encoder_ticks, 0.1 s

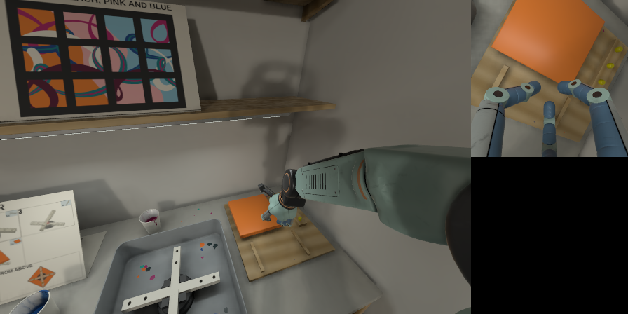R joints 14 -6 123 10 29 69, 421 -92 134, 39 -5 -92, -1 -100 5, 28, tips 0 -23 146, 19 11 147, -19 11 147. Torso joints 154. Base. Camera 68 181 613, 84 -28 -47, -32 -95 0
2207,1984,3446,2167,2376,2828,28,0,-23,146,19,11,147,-19,11,147,154,0,0,2048

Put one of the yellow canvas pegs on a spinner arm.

2275,2055,3355,2151,2465,2782,29,0,-23,146,19,11,147,-19,11,147,154,0,0,2048
